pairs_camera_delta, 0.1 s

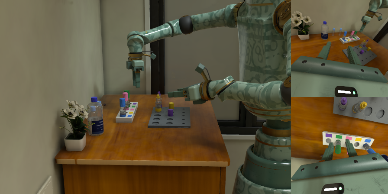R -43 -62 1784, 2 97 25, 29 23 -93, 38. L 114 -15 1366, -75 6 66, 64 -20 74, 52. Base. Camera 520, -2 -97 -25

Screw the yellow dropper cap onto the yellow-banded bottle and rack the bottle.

R: position x=+45 y=-1 z=-3 rotation rx=-0.6 ry=-27.0 rz=-7.5 | L: position x=+0 y=+0 z=+0 rotation rx=+0.0 ry=+0.0 rz=+0.0 | base forward=+0 left=+0 turn_left=+0.0
